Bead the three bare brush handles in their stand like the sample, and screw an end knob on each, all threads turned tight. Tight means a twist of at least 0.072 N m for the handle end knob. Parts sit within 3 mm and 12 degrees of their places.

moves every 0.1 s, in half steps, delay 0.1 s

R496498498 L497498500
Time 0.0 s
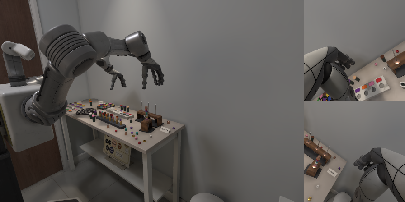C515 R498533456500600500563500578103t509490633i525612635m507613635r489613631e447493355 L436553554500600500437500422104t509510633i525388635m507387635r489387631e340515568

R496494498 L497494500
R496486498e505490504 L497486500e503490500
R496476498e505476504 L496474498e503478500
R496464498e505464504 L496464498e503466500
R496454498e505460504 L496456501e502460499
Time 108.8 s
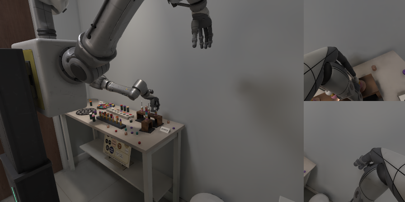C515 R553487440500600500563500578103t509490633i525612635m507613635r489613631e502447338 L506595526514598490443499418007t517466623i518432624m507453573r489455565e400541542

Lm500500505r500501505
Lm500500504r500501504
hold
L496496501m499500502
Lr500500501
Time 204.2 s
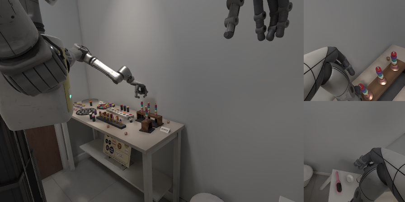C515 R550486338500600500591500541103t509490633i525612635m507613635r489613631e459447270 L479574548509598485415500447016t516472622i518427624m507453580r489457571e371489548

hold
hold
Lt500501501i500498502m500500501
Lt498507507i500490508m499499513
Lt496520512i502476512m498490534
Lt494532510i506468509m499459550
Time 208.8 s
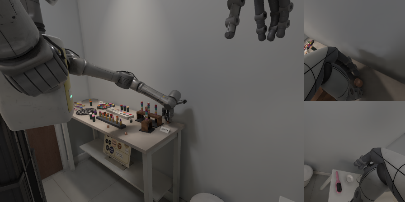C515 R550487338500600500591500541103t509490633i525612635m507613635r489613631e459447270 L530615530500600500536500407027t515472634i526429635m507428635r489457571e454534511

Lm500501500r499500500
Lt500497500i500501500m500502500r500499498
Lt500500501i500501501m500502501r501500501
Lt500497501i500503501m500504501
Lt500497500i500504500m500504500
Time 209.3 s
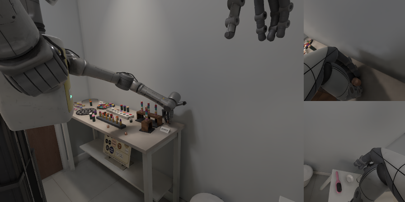C515 R550487338500600500591500541103t509490633i525612635m507613635r489613631e459447270 L529617530500600500536500407021t515468634i526431636m507431635r489456570e454535510

Lt501495500i500506500m500506500
Lt501495500i500506500m500506500
Li500505500m500505500
Lt500501500i500507500m500500499
Lt500496499i499503499m500503499
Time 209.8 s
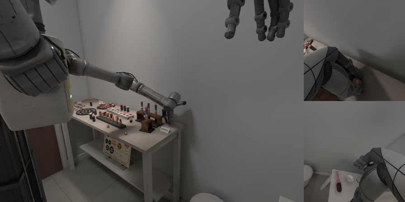C515 R550487338500600500591500541103t509490633i525612635m507613635r489613631e459447270 L529617530500600500536500407012t516465635i526438636m507437636r490457572e454535510

Lt501492497i499503498m500504498r500500497
Lt501492498i499500499
Lt501494498m500502499r500500497
Li500502499r500500497
hold
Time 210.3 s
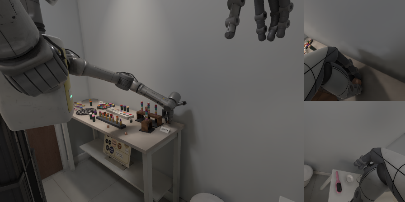C515 R550487338500600500591500541103t509490633i525612635m507613635r489613631e459447270 L530617530500600500536500407011t516464634i526438636m507437636r490457568e454535510

Lm500503499r499499498
hold
L496498501
hold
Lr500500499
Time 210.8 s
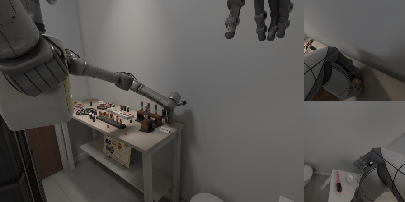C515 R550487338500600500591500541103t509490633i525612635m507613635r489613631e459447270 L529617530500600500536500407011t516464634i526438635m507437636r489456566e454535510

Lt501494499
L496498501
Lm499504499r500499499
L496492501
L497480502
L494458502500496500500i499503499
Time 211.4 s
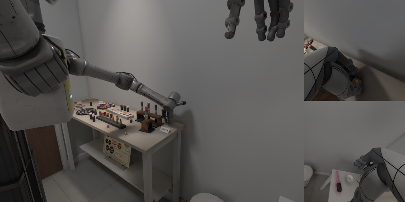C515 R550487338500600500591500541103t509490633i525612635m507613635r489613631e459447270 L529617530500600500536500407010t516464634i526438635m506437636r489455564e454535511

L490434503500490500500t501494498e500464520
L480416507498486501500e495454529
L464408512498484501500e482452542
L449408519498482501500
L435412524498480501500
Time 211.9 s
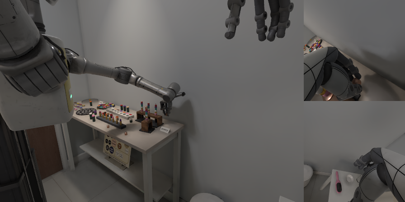C515 R550487338500600500591500541103t509490633i525612635m507613635r489613631e459447270 L525599531501600500544500410010t516464634i526438635m506437636r489455564e451525519

L425420527498482501500e451448555
L417432530498482501500e447422556
L411440532498482501500e446408551
L404448533500480503500e441416545
L400458534500480503500e438422540
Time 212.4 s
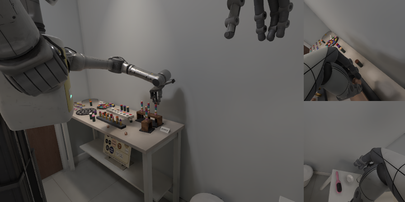C515 R550487338500600500591500541103t509490633i525612635m507613635r489613631e459447270 L506580538502600500558499419010t516464634i526438635m506437636r489455564e436508534

L397468536497480502500e433440534
L405482534497484502500
L421500528
L446508518
L474504509
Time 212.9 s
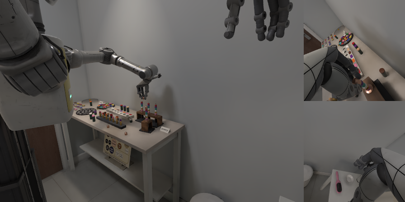C515 R550486338500600500591500541103t509490633i525612635m507613635r489613631e459447270 L482573547501600500569499427010t516464634i526438635m506437636r489455564e417495544

hold
hold
Lt500494499m500504498r500500499
hold
L497500500
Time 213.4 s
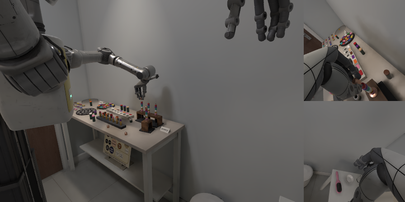C515 R550487338500600500591500541103t509490633i525612635m507613635r489613631e459447270 L479574548500600500569500428010t516464634i526438635m506437636r489455564e415495545

L498504501t500494498
L498510501t500494498
L498512501t500494498
L498512501t500494499
L498510501t500494499
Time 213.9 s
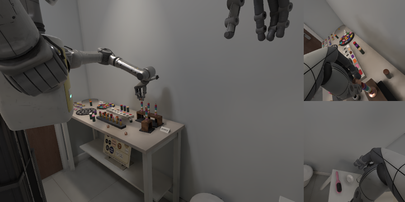C515 R550487338500600500591500541103t509490633i525612635m507613635r489613631e459447270 L479576548500600499569500428010t516464634i526438635m506437636r489455563e415496544

L497508500502500499500t500494499
L497504500t500493498
Lt500493498i499502500
Lt500493498
Lt499494499
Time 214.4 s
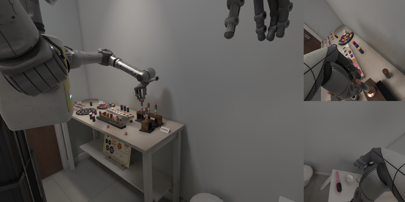C515 R550487338500600500591500541103t509490633i525612635m507613635r489613631e459447270 L479578548500600500569500428010t516464634i526438636m506438635r489455563e415497544

L497500500500508500500t499494498
L497500500500544500500t499494498
L498500501500582500500t499494498e454484512
L497500500500602500500t499494499
L496500498499608498500t499494499
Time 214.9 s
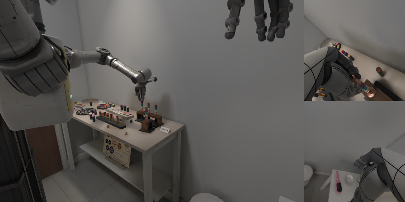C515 R550487338500600500591500541103t509490633i525612635m507613635r489613631e459447270 L480578548500600500535500406010t516464634i525438636m506438635r489455563e410495546

L496500498499610498500t499494498m500502499
L497500500500610497500t499494498e406478509
L497500500500608497500t499494498
L496500498499608498500t499494498
L496500498499608498500t499494499
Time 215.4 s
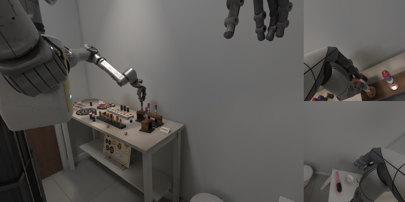C515 R550486338500600500591500541103t509490633i525612635m507613635r489613631e459447270 L480578548499600500441500419010t516464634i525438636m506438635r489455563e388490549

L497498500499602498500t499494499e451472495
L498498501499564496500t498494499
L498498501499524496500t498494498i500503499
Lt498494498
Lt498494498
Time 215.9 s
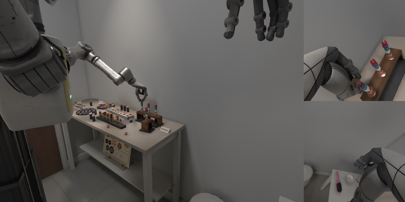C515 R550487338500600500591500541103t509490633i525612635m507613635r489613631e460447270 L479578548500600500406501465010t516464634i526438636m506437635r489455563e377486548

L497498500500500500500t499496499i499502499
Lt500498500i500501500m500501500
L499498498500498500500t500501500i500499500m500499500
hold
L499500498500490500500t500501500i500499500m500499500
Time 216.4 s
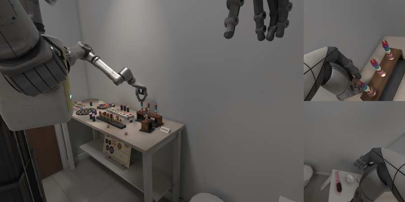C515 R550486338500600500591500541103t509490633i525612635m507613635r489613631e460447270 L479578548500600500407500464012t516465635i526438636m506437635r489455563e377486548

L499500498498456501500t500501500i500499500m500499500
L499500498498418501500t500503500i500497500m500496500
L499498498500398500500t499505500i500492500m500494500r500501502e564524504
L500498497503392500500r500501505
L500498497503392500500t500502500m500497500r500501506
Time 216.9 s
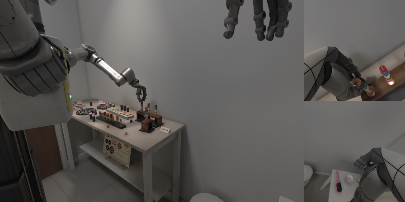C515 R550486338500600500591500541103t509490633i525612635m507613635r489613631e460447270 L479578548501600499443499418021t515469635i526432636m506432635r489455564e383489549

L500498497501394502500r500501505e596524494
L499498498500394503500t500499500
L499496498500392503500t501496500i500503500m500501500r500500502e598516483
L499498498501392504500t501494500i500507500m500505500
L500496497502400503500t501494500
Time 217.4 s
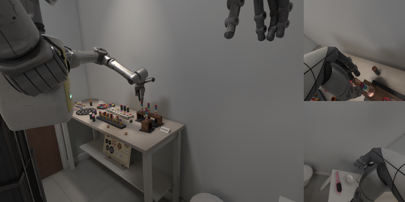C515 R550486338500600500591500541103t509490633i525612635m507613635r489613631e459447270 L479578548502600499537498407021t516468634i526430636m506430635r489456571e406495547

L498498497501438502500m500504500
Lt501493498i499505498m500503499r500500499
Lt501488496i499507498m500505498r500500497
L497498500500508503500t501491497i499505498m500503498
L498498501500544500500t500493498i499504499r500500497
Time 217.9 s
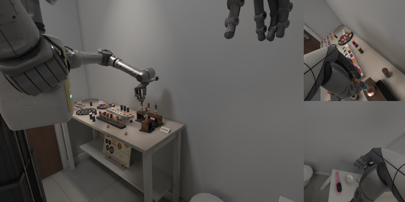C515 R550486338500600500591500541103t509490633i525612635m507613635r489613631e459447270 L479578548501600500568500427009t517462634i526437635m506435635r489456569e415498545

L498498501500582500500t500494499m500503499r500500497e454482512
L494500499500602500500t500494498r500500497
L495498496500608500500t500494498r500499497
L493498498499608498500t500496498i499503499m500502499r500499497e411478512
L496498501500608497500t499497499i499502499m500501499
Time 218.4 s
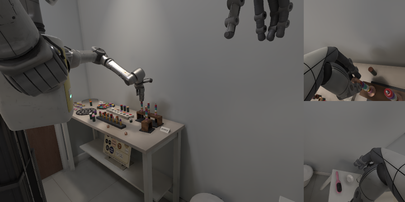C515 R550486338500600500591500541103t509490633i525612635m507613635r489613631e459447270 L479578548499600500496500400009t517462634i526437635m506435635r489456565e402494548

L497498500500608497500t499497499r500499499
L496498498499610498500t500494499i500503499m500502499
L494498499499610498500t500490497i499505498m500504498r500499499e431472495
L496498501498602497500t500492498i499504499m500504499
L497496502498564497500t500498500i499501500m500501500
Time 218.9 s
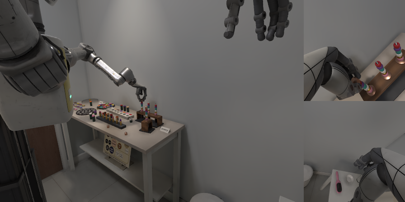C515 R550486338500600500591500541103t509490633i525612635m507613635r489613631e460447270 L479578548499600501415499448009t517461634i526437635m506435634r489454563e380488548

L498496501498516497500t500501500i500499500m500499500r500501501
L499498498499458498500t500502500
L500498497500416500500i500499500m500499500
L500498497500396500500t500502500i500498500m500498500e562526505
L500498497500392500500t500503500i500496500m500496500
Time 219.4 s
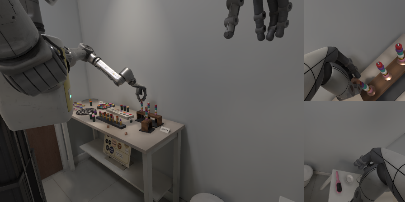C515 R550486338500600500591500541103t509490633i525612635m507613635r489613631e460447270 L479578548500600499428499431014t516464634i525435635m506434635r489455563e380488548

L500498497503392500500t500503500e593524500
L500498497501392502500m500499500
L500498497501394502500t500502500i500498500m500499500r500501502e601520488
L500498497501392504500t500498500i500501500m501500500r501502508
L500496497501392504500t501496500i500504500m501504500
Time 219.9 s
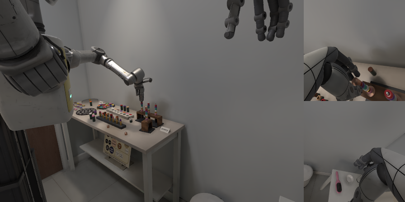C515 R550487338500600500591500541103t509490633i525612635m507613635r489613631e460447270 L479578548502600499518499402021t516467634i525431635m506430635r489456565e401494548

L500496497500400503500r500500505
L499498498501438502500i500503500e547508486
Lt500495499i500502500
Lt501484494i499507497m499506497r500500498
L497498500501508502500t503474490i498512495m499511495r500500497
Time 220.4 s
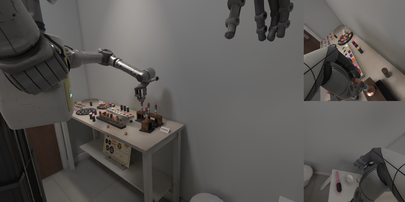C515 R550487338500600500591500541103t509490633i525612635m507613635r489613631e459446270 L480578548501600500568499427012t516463634i526435635m507434635r489456571e415497545

L497498500500544500500t502478491r500500497
L497498500500582500500t501480492r500500497
L494498499500602500500t501481493i498510497m499511495r500500497
L494498499500608500500t501482493i498509497r500500497
L494498499499608498500t501483493r500499497e411474512
